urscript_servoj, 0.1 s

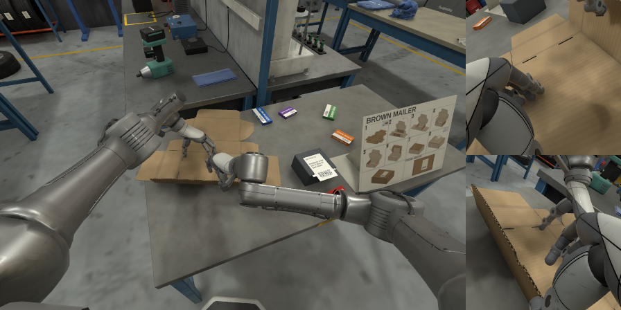R joints 43 27 -73 106 16 -51 57, 553 95 74, 4 23 -97, 76 63 18, 28, tips 15 20 123, 16 82 124, 6 47 80, -11 44 72. L joints 65 17 -36 14 92 -82 -89, 702 187 17, -19 -6 -98, -3 100 -5, 104, tips 9 11 132, 25 -112 135, 7 -113 135, -11 -113 131. Torso joints 802. Base. Head 3 49. Camera 129 4 698, 65 4 -76, 6 -100 0
servoj([0.7557, 0.4637, -1.2813, 1.8415, 0.2738, -0.8912, 1.0035]) # right
rq_move(186) # right
set_thumb([0.015, 0.020, 0.123]) # right
set_index([0.016, 0.082, 0.124]) # right
set_middle([0.006, 0.047, 0.080]) # right
set_ring([-0.011, 0.044, 0.072]) # right
servoj([1.1277, 0.2913, -0.6349, 0.2417, 1.6103, -1.4397, -1.5576]) # left
rq_move(0) # left
set_thumb([0.009, 0.011, 0.132]) # left
set_index([0.025, -0.112, 0.135]) # left
set_middle([0.007, -0.113, 0.135]) # left
set_ring([-0.011, -0.113, 0.131]) # left
set_torso([0.802])
set_base([0.000, 0.000, 0.0000])
set_head([0.0590, 0.8577])

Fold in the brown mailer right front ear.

servoj([0.7349, 0.5911, -1.2933, 1.9169, 0.2856, -0.8592, 0.9451]) # right
rq_move(185) # right
set_index([0.016, 0.081, 0.123]) # right
set_middle([0.007, 0.047, 0.080]) # right
servoj([1.0698, 0.3148, -0.6586, 0.3641, 1.5832, -1.4299, -1.4742]) # left
rq_move(26) # left
set_thumb([0.010, 0.006, 0.133]) # left
set_middle([0.006, -0.097, 0.139]) # left
set_base([0.000, 0.000, -0.0002])
